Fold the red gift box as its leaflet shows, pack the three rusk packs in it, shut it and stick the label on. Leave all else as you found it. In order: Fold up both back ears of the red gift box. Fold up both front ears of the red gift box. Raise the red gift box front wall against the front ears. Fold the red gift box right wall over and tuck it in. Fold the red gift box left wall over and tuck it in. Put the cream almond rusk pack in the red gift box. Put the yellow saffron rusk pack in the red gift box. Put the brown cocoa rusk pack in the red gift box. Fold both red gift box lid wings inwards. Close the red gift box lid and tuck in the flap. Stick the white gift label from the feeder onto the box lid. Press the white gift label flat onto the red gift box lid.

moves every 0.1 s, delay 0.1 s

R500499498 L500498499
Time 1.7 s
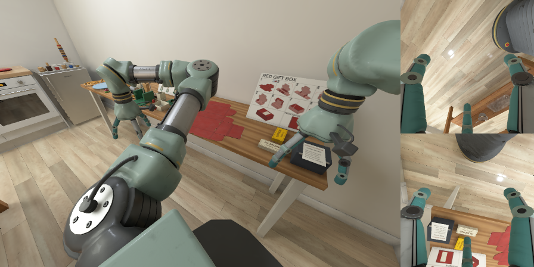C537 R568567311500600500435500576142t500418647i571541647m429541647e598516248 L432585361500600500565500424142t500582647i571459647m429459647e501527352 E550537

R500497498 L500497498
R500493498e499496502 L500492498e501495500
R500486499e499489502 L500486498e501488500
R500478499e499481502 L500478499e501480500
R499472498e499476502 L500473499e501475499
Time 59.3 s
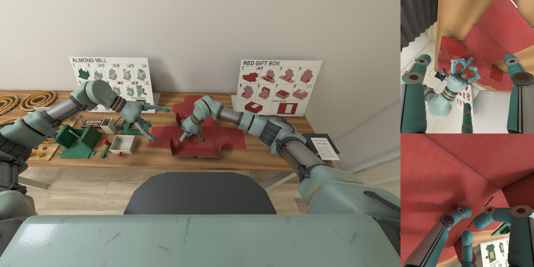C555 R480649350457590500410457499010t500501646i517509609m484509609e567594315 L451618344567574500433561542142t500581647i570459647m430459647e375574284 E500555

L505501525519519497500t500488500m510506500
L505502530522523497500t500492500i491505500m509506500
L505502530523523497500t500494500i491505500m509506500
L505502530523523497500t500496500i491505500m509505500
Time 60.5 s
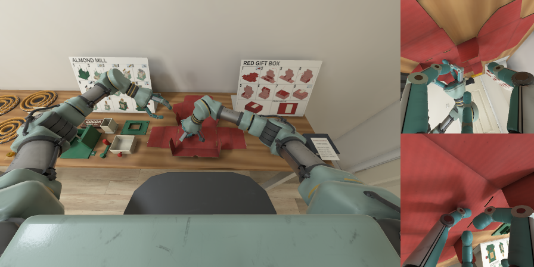C555 R480649350457590500410457499010t500501646i517509609m484509609e567594315 L458622375574567501500498600073t500550647i536479647m464479647e398577306 E500555

L531511526531519501500t500497499i493504498m507504498
L532512525532519501500t500486497i478512493m521512493
L531514523530517501500t500497499i497502499m503501499
L528515519527515501500t500498501i506496502m494496502
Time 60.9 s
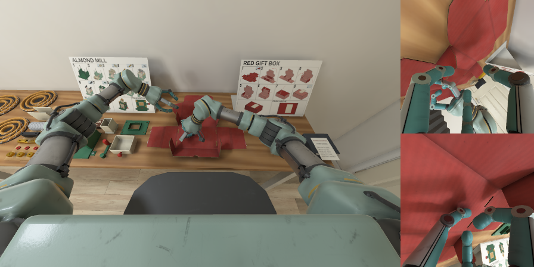C555 R480649350457590500410457499010t500501646i517509609m484509609e567594315 L468626385575566509523462590045t500538645i523486644m476487644e408580311 E500555

L522518512520511501500
L514521504512506501500i506496501
L508523497
L504524494
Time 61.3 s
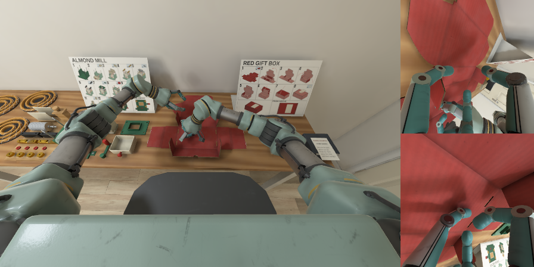C555 R480649350457590500410457499010t500501646i517509609m484509609e567594315 L475633389575564514534444575061t500539647i533481647m467481647e414585312 E500555

L503519491500500500500
L502511489
L501499487502501499500
L501489486504503497500
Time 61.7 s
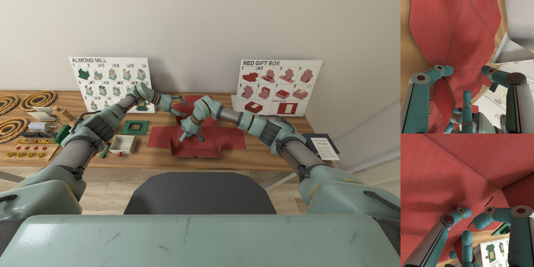C555 R480649350457590500410457499010t500501646i517509609m484509609e567594315 L475640386575564515534443575062t500539647i534480646m466481647e413588310 E500555

L502483485506504495500
L502481484507505494500
L501482483507505494500
L500482482507505494500
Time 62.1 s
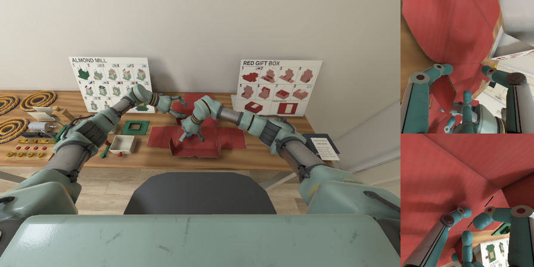C555 R480649350457590500410457499010t500501646i517509609m484509609e567594315 L476634382579559516534436569063t500539647i537482647m466481647e406590305 E500555

L499484480506505494500i495498500
L499485478506505494500i494498500
L499487476505505494500i493498500
L499489476505504494500i491498500
